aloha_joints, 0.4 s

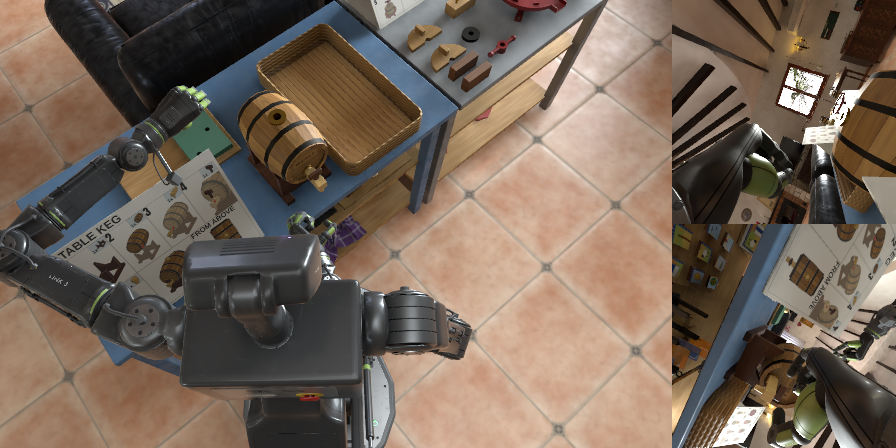R joints 5 25 -66 129 -53 -61 -19, 381 -41 890, 91 -36 -20, 37 93 -2, 30, tips 16 16 107, 16 78 108, 6 43 74, -10 40 66, -21 39 59. L joints 89 68 -95 107 116 0 -59, 588 208 1085, 78 -23 -59, -26 73 -63, 0, tips 15 -40 123, 18 -51 125, 6 -44 68, -10 -41 61, -21 -40 55. Torso joints 415. Base. Camera -158 -135 2035, 41 4 -91, -1 -100 -4
[1.561, 1.186, -1.661, 1.860, 2.026, 0.002, -1.026, 0.00, 0.015, -0.040, 0.123, 0.018, -0.051, 0.125, 0.006, -0.044, 0.068, -0.010, -0.041, 0.061, -0.021, -0.040, 0.055, 0.090, 0.444, -1.150, 2.243, -0.932, -1.071, -0.325, 0.31, 0.016, 0.016, 0.107, 0.016, 0.078, 0.108, 0.006, 0.043, 0.074, -0.010, 0.040, 0.066, -0.021, 0.039, 0.059, 0.415, 0.000, 0.000, 0.000]

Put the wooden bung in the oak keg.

[1.557, 1.186, -1.657, 1.859, 2.026, 0.000, -1.027, 0.00, 0.015, -0.043, 0.122, 0.017, -0.048, 0.124, 0.006, -0.044, 0.069, -0.010, -0.041, 0.061, -0.021, -0.040, 0.055, 0.090, 0.443, -1.150, 2.242, -0.931, -1.071, -0.325, 0.31, 0.016, 0.015, 0.107, 0.016, 0.078, 0.108, 0.006, 0.043, 0.075, -0.010, 0.040, 0.066, -0.021, 0.039, 0.059, 0.415, 0.001, 0.011, -0.021]
